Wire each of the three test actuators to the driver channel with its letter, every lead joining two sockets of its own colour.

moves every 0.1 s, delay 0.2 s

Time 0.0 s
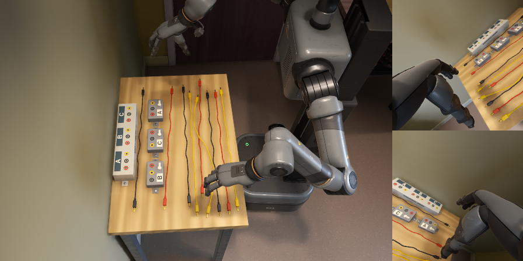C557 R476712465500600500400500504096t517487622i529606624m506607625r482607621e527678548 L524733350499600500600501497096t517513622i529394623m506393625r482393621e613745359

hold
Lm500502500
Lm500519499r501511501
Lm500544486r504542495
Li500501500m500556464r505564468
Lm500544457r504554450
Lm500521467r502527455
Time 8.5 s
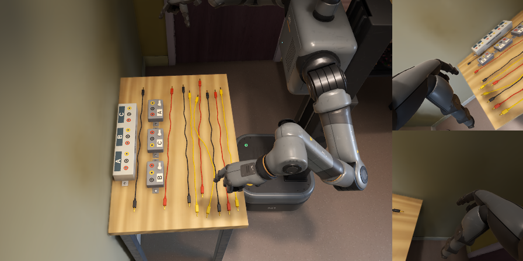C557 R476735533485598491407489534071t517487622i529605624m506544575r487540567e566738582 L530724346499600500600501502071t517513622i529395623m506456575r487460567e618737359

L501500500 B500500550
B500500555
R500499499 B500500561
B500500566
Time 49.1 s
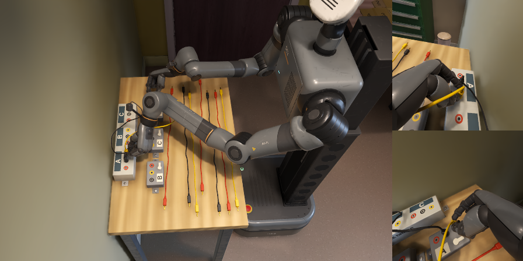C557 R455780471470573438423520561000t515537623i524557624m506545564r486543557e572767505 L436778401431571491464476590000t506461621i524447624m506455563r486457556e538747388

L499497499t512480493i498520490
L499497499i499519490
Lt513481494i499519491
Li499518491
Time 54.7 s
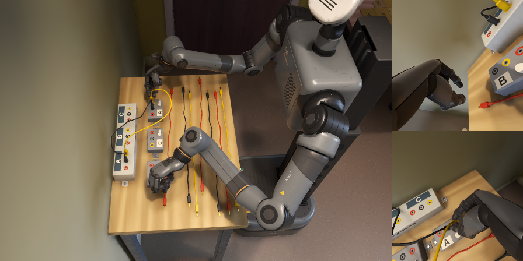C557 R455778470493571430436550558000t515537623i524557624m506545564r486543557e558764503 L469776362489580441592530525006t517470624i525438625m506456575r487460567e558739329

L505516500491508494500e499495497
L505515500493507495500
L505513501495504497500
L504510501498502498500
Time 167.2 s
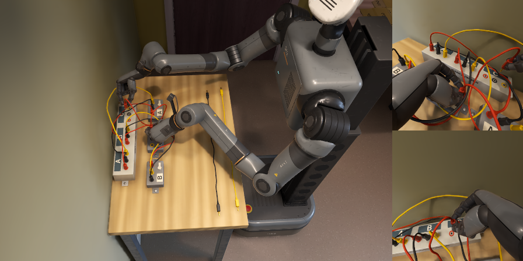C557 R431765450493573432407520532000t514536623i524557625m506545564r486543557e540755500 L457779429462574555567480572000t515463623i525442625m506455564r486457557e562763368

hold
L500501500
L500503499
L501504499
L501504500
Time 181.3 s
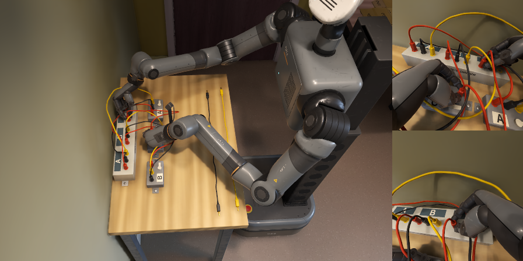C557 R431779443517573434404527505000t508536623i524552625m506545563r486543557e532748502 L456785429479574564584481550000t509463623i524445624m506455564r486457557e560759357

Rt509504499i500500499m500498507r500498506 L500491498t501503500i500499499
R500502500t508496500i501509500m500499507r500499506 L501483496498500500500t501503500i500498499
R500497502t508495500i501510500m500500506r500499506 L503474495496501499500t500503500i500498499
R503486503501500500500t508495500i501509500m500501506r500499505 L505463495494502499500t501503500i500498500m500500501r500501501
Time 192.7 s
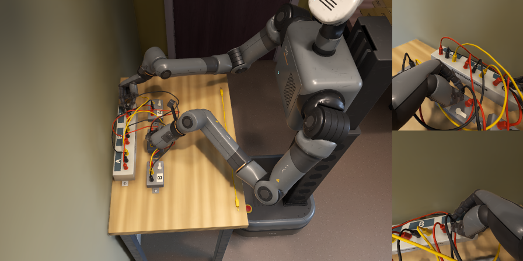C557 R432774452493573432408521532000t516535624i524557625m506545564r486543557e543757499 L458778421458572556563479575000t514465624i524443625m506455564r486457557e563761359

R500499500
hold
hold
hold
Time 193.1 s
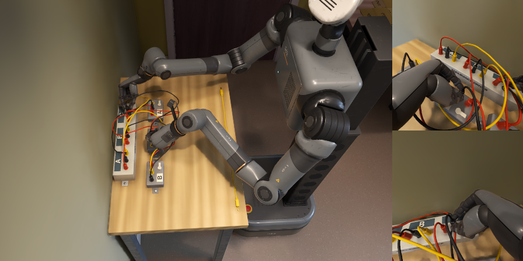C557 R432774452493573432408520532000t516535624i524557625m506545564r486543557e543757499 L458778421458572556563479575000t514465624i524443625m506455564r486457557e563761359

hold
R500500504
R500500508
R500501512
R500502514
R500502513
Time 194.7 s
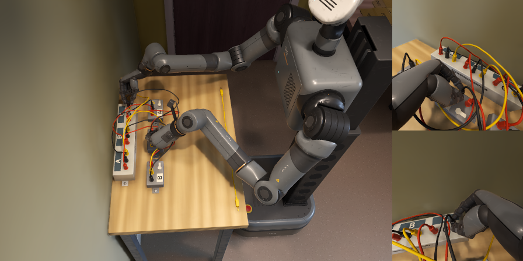C557 R431775459493573432408521532000t516535624i524557625m506545564r486543557e544757502 L458778421458572556563479575000t514465624i524443625m506455564r486457557e563761359

R502500489t501508498i499491497r500500501
R501500488
R500499488
R500499491
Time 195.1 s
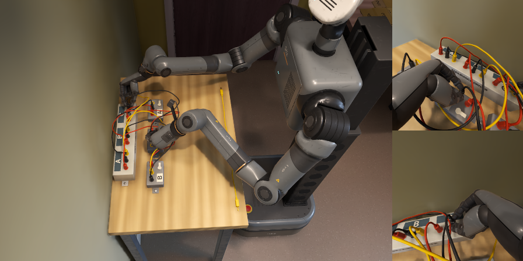C557 R432775454493573432408520532000t515534624i524556625m506545564r486543557e544757500 L458778421458572556563479575000t514465624i524443625m506455564r486457557e563761359

R500500494
R500500497
hold
hold
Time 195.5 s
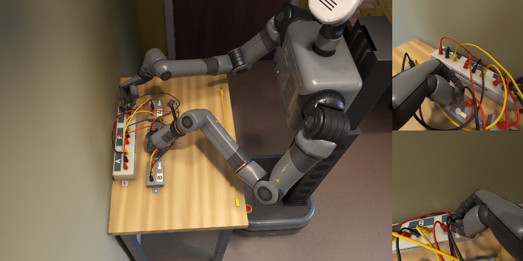C557 R432775451493573432408521532000t514534624i524556625m506545564r486543558e544757499 L458778421458572556563479575000t514465624i524443625m506455564r486457557e563761359

R500499500500500498500 L500501500498500498500
R500499500500500496500 L500503500497500497500
R499501500500500497500 L500504500
R500504500 L500505500
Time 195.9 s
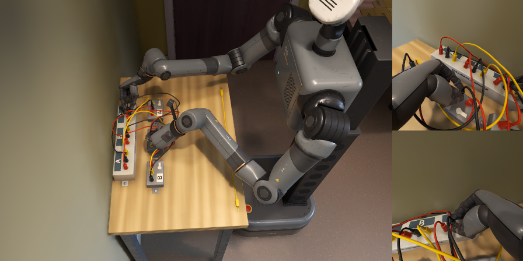C557 R432775451495573432408523532000t514534624i524556625m506545564r486543558e543757498 L458779421460574554563479575000t514465624i524443625m506455564r486457557e562761359

R500504500 L500505500e499499497
R500504500 L501504500
Lt503490497i499510496
L499504500500500499500t503488497i499512496
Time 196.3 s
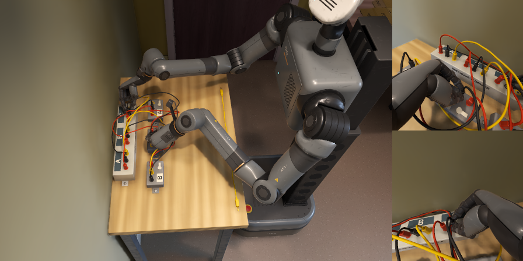C557 R432776451495573432408524532000t514534624i524556625m506545564r486543558e542757498 L458780421460574554563480575000t514465624i524443625m506455564r486457557e562761359

Rt503510497i499490496 Lt504487496i499513495
Rt503511497i499489496r500500499 Lt504485495i499514494
Rt504513496i499487495 Lt504483494i499515493
Rt504514496i499486495 Lt504482494i499516493
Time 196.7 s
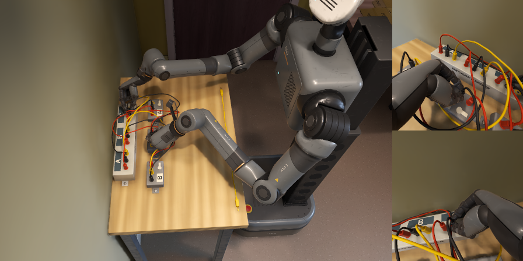C557 R432776451495573432408524532000t514535624i524556625m506545564r486543557e542757498 L458780421460574554563480575000t514465624i524445625m506455564r486457557e561761359

Rt504517495i499484493 L500503500
Ri498483493 L500500500
Rt505518494m500500499 L501498500
Rt505518494
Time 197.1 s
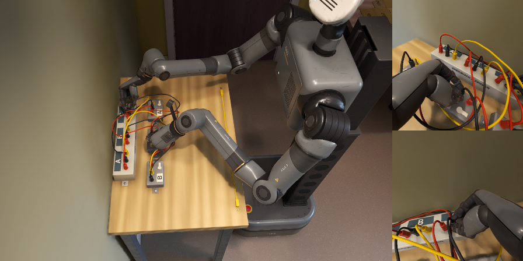C557 R432776451495573432408524532000t513535624i524555625m506545564r486543557e542757498 L458780421460574554563479575000t513465623i524445625m506455564r486457557e561761359

L501500501t505488497i499511496
L501503501t505492498i500507498
L501506500
hold
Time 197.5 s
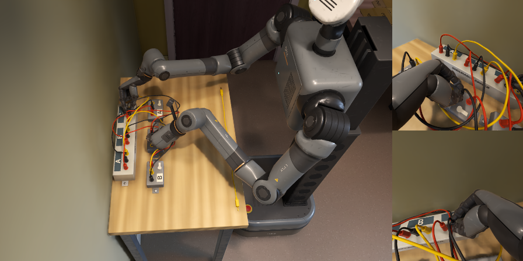C557 R432776451495573432408524532000t513535623i524555625m506545563r486543557e542757498 L458780421460574554563479575000t513464624i524444625m506455564r486457557e562761359

Li499509497
Lt503489497i499510496
Lt504488497i499512496
Lt504486496i499513495
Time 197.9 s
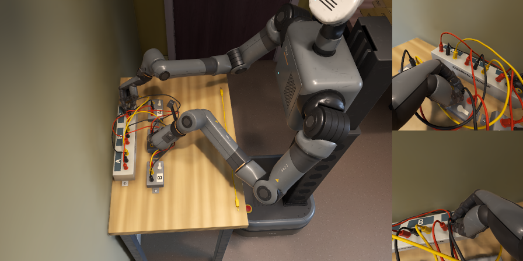C557 R432776451495573432408524532000t513535623i524555625m506545563r486543557e542757498 L458781421460574554563479575000t514465624i524444625m506455564r486457557e562761359

Lt505485495i499514494
Lt505483494i499516493
Lt505482494i499517493
hold
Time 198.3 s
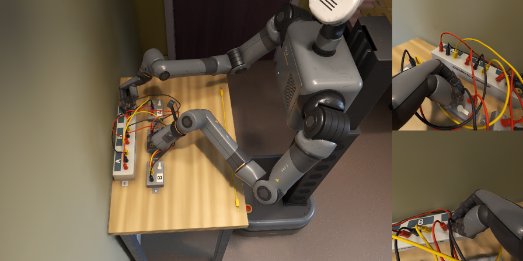C557 R432776451495573432408524532000t513535623i524555625m506545563r486543557e542757498 L459781421460574554563479575000t514465624i524444625m506455564r486457557e562761359

R499502500500499500500t506521493i499480491m500500501 L499501500500501500500t505479493i498520491
R498503500500496500500t507529488i498472485 L496503499500504500500t507471488i498528485
R496506499500493499500t507530487i497471484 L493506497500507500500t508470487i498529484
R495509499500491499500t508530487 L493509497500509500500t509470487
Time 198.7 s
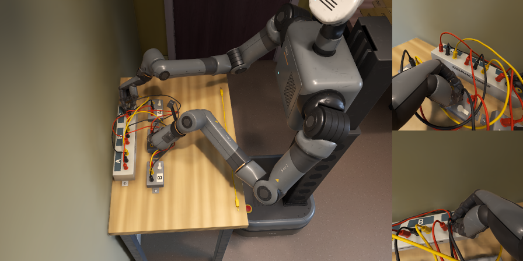C557 R432776451497573432407524530000t512536623i524554625m506545564r486543557e542756499 L458781421461574555565479573000t512464623i524445625m506455564r486457557e562761358

R495512499500492500500t509530487i498472484 L494512497500508499500t509470487
R496513498500502500500 L496512499500498499500
R500512499500513500500 L499512500499487500500
R502511499500518499500e515512493 L500513501499482500500e502507520
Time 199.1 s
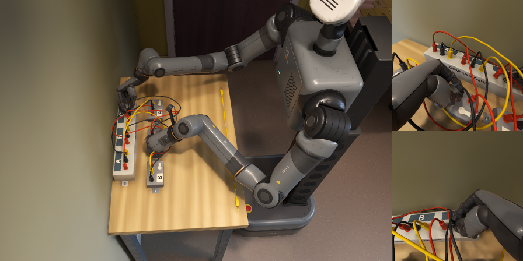C557 R431779451502573432406524523000t506538622i524551624m506545564r486543557e540755499 L457783421465574558570479569000t507462622i524448624m506455564r486457557e562760356

R501511499500517499500e512510496 L500513501499483499500e500506518
R499511499500504499500 L498513500499496498500
R497511499500490499500 L496513499499509498500
R497511499501490499500 L496512498500509499500
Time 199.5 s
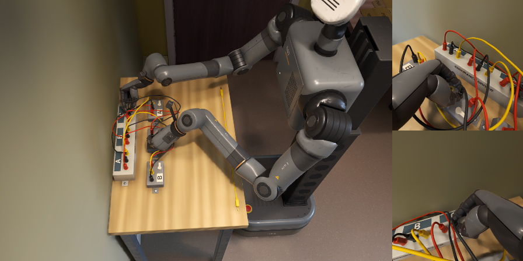C557 R431779451488573432412524541000t506539621i524551624m506545564r486543557e543758497 L457783421454573550555480581000t507461622i524448624m506455564r486457557e562762362

hold
L497512499499501499500
hold
R498512499500499499500
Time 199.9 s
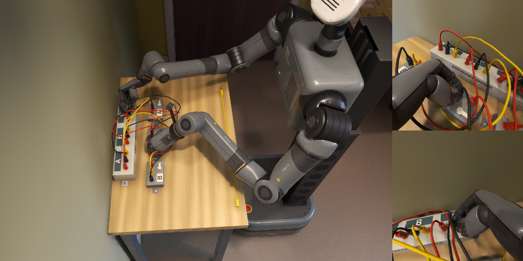C557 R431779451495573432408523532000t506539621i524551624m506545564r486543557e541756500 L457783421459573555563479575000t507462622i524448624m506455564r486457557e562761359

R496513499500496499500t514528488i498473484m500500499 L495512499499504498500t513471487i498527484
R495513498500492499500 L493513499499508498500
R495514498501491499500 L493513499499509499500
R494515498501491498500 L493513499499509499500
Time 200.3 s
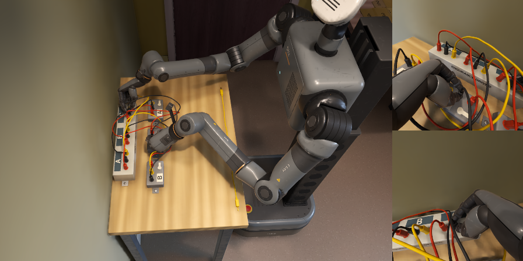C557 R431779451499573431406523526000t505539621i524551624m506545563r486543557e540755500 L457783421463574557567479571000t507461622i524448624m506455564r486457557e561761358

R495515498500490498500 L493514499499509499500
R495514498500490499500 L493514499499510499500
R495512498500491499500 L494513499500510499500e496493489
R496512498500491499500 L494513499500509499500
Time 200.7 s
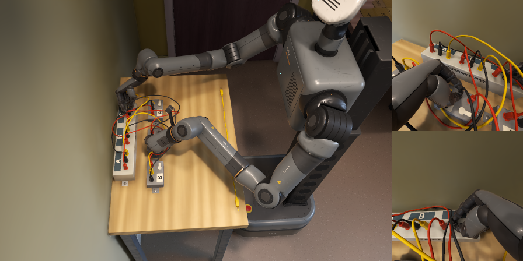C557 R430780451509573432404524513000t505539621i524551624m506545563r486543557e536751502 L456784421471574561577480561000t505461621i524449624m506455564r486457557e561759354

hold
R497511498500498500500
hold
hold
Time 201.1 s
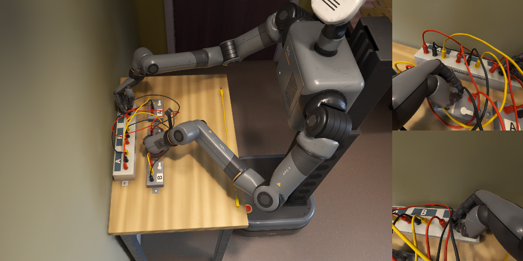C557 R430780451515573434403524505000t505539621i524551624m506545563r486543557e533749502 L456784421476574563581479554000t505461621i524449624m506455564r486457557e560757351

R498505499t514525490i498476486 L497505500t514474490i498524487
R498500499t514523492i498478488 L499500500t513477491i498522488
R498498499t513521493i498479489 L499498500t513478492i498520489
R499496498t514521493i499480490 L498497500t513479493i498520490
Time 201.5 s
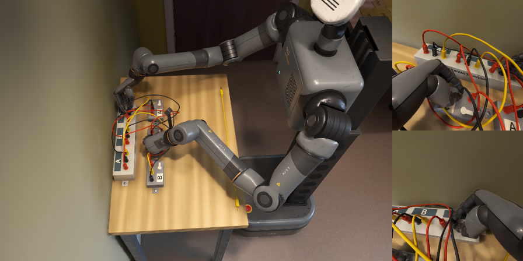C557 R430780451515574434403525505000t505539621i524551624m506545563r486543557e534749502 L456784421477574563581479555000t505460621i524448624m506455564r486457557e560757351

Rt514520493i499481490 Lt513480493i498519490
Rt513520494 L499497500500501501500t513480494
Rt513519494i498481490 Li498518491
Ri498481491 Lt513481494
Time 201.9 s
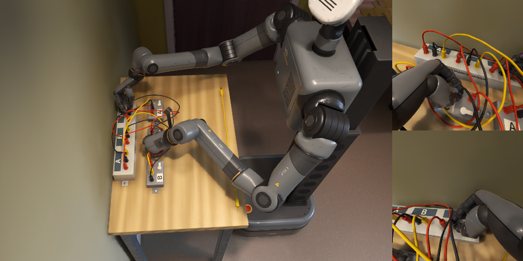C557 R430780451516574434403525505000t505539621i524551624m506545563r486543557e534749502 L456784421478575563581479554000t505461621i524448624m506455564r486457557e560757351

hold
Rt514522492i498479489 Lt513478492i498521489
R499500498t514525490i498476486 L498501499t514475490i498524487
R500503498t514526490i498475486 L498505499500502501500t514474490
L498507499500504501500
R499503498 L497509499500506500500
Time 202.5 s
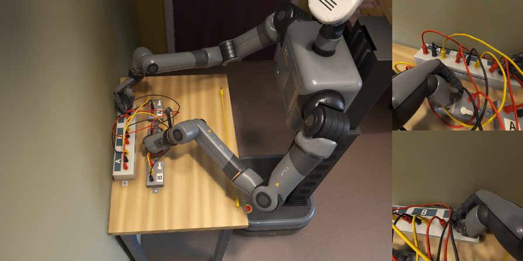C557 R430780451515573434403525505000t505539621i524551624m506545563r486543557e534749502 L456784421478575563582479554000t505461622i524448624m506455564r486457557e560757350

L496510499500507500500
L497511499500507500500
L497510500500507499500
L497510500500506499500
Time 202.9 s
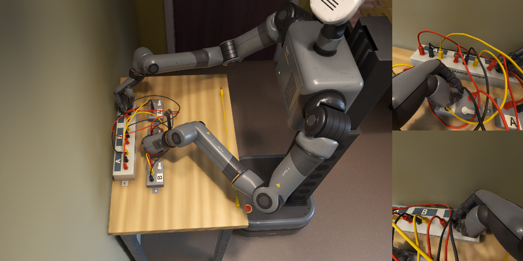C557 R430780451515574434403524505000t505540621i524552625m506545563r486543557e534749502 L455785421483574565586480546000t505461622i524449624m506455564r486457557e559755348

L497510499500504500500
hold
hold
hold
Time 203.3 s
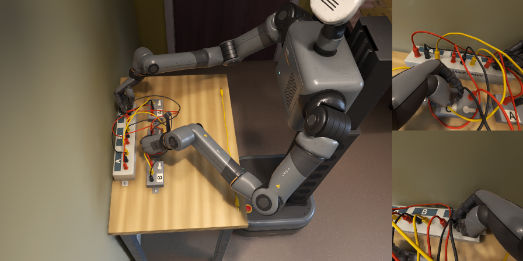C557 R430780451515574434403524505000t505540621i524552625m506545563r486543557e534749502 L455785421488574566590480539000t505461622i524449624m506455564r486457557e558753346

R499502499t513524491 L499505499
R500500500t512517494i499483491m500499503r500499502 L500501499
R500497501t509503499i500498497m500498507r500499505 Lt512482494i499516492m500500502r500501502
R500492504t512492502i501509500m500500508r500498509 L500501499t511497499i500502498m500501507r500503506
R500481508501500501500t512490502i501510500m500501507 L500497498t510507501i501491500m500500508r500501507
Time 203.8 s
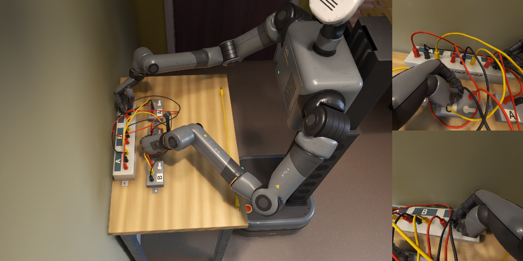C557 R430780451515573434403525505000t505540621i524552625m506544564r487542557e534750503 L455784421488574566589479540000t505461622i524448624m506455564r486457557e558753346

R502472512504500501500t509491502i501508500m500501506r500499505 L500492496499500500500t510508502i501490501r500502508e497495494
R508467515508500501500t505495501 L501480495498500500500t510507501i501491500m500500506r500500507e495491491
R514463517511499502500t501499500i500501500r500500501 L503470495496501500500t507504501r500501506
R521463518514499503500i500499500 L506461496493502500500t503502500i500499500r500500504
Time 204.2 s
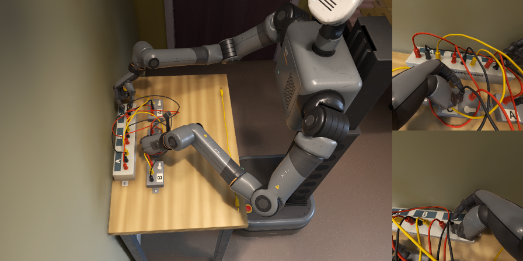C557 R431771455515576437403524506007t517530623i525563625m506544573r487540566e534748507 L456782420488575565589479540005t514469623i525439625m506456572r487459565e557752344

R527466519517499503500t499501500 L509453497489502500500t499499500r500500501
R532474518518499503500 L511448498486502500500i500502500r500500498
R536483517518499503500 L513450498483502499500i500501500e473475497
R540494516518499503500 L516459493482503499500
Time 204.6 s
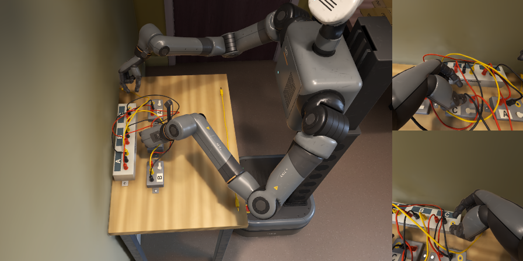C557 R439757462511588453402518509007t518530623i525563625m506544575r487540566e536747513 L458767418489581557590483540008t519471624i525437625m506456575r487460569e553747342

R543502516519499503500 L519471485482503499500
R546508515519499502500 L524485476483503499500
R546511514518499502500e527501524 L528497468483503499500
R546513513518499503500 L530506463482502499500
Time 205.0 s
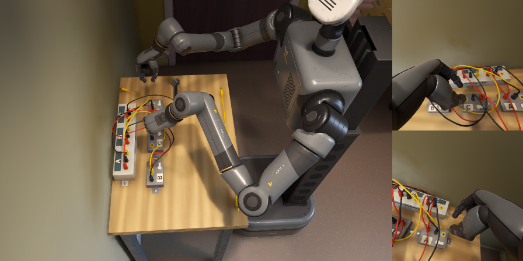C557 R456753471505598479401508512007t517530623i525563625m506544575r487540566e544749522 L465749414492593535591493541006t517470624i525437625m506456575r487460567e544738339

R546515512519499503500 L532510461482502498500
R545517511519499502500 L532512460482503498500e524487472
R544519509518499502500 L532513460482503499500e526484472
R540521506518499502500 L531513460482502499500e527484474
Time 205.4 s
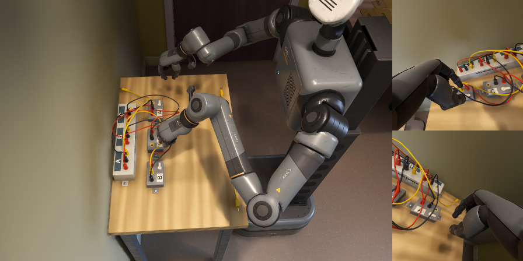C557 R476758478500600506401499512007t517530623i525563625m506544575r487540566e556749533 L479750398494599510592502538006t517470624i525437625m506456575r487460567e551733329

R536522504519499502500 L529513461482502499500e526483477
R532523503519499503500 L524515464482502499500
R529524503518499503500 L520519468482502498500e522494487
R530524504517500503500e514507497 L518523473482503498500e517499494
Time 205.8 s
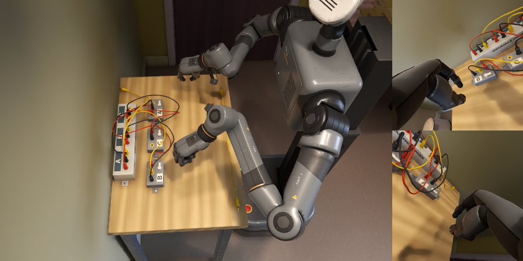C557 R495768483494593537401490509007t517530623i525563625m506544575r487540566e565747540 L494757378495598480594511532006t517470624i525437625m506456575r487460567e566724316

R534523504517500502500e525516491 L518526478482503499500
R540523503516500502500e537518488 L521528482481502500500
R543522502514500502500e545515488 L525530485482502499500
R542519501510500502500e547510490 L531530488483502499500
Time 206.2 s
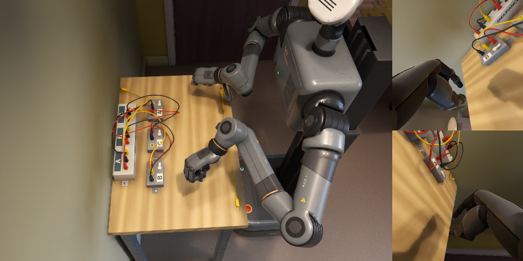C557 R509777485488580559402483504007t517530623i525563625m506544575r487540566e576752537 L502767365496589454595517525006t517470624i525437625m506456575r487460567e572724314

R537516501507500501500e544505492 L536529491485502499500
R526511501e536502493 L541525495488502499500e520516503
R516507501502500500500e527501494 L545521498491501500500e532521504
R508503501e515500497 L544516500495500500500e538519504
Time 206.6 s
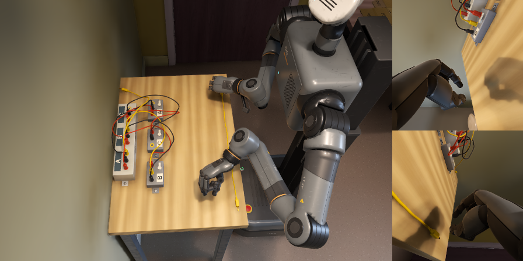C557 R526785487486571569402480501007t517530623i525563625m506544575r487540566e595755534 L517779360495575434596521517006t517470624i525437625m506456575r487460567e578729315

L538510501e537513504
L527505502e531508503
L517502501e522505503
L508501500e512502502
